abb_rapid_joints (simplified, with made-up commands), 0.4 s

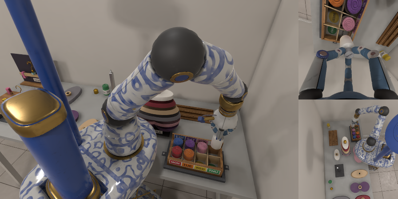R joints -76 -38 -114 123 -41 40 -25, 347 -277 181, 19 4 -98, 96 20 20, 20, tips 0 -16 146, 16 9 146, -16 9 145. Torso joints 578. Base. Camera -227 -375 740, 62 51 -60, 63 -78 -2
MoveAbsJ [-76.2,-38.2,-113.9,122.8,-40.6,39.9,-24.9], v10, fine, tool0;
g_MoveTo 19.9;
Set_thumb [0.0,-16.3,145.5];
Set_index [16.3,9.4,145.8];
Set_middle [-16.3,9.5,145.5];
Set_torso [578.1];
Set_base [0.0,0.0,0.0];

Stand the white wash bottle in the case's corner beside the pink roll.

MoveAbsJ [-85.0,-43.4,-126.0,123.9,-50.6,31.9,-18.2], v200, fine, tool0;
g_MoveTo 5.3;
Set_thumb [0.0,-3.7,138.9];
Set_index [-1.9,0.4,135.8];
Set_middle [2.4,1.3,134.8];
Set_base [-0.2,0.1,0.0];
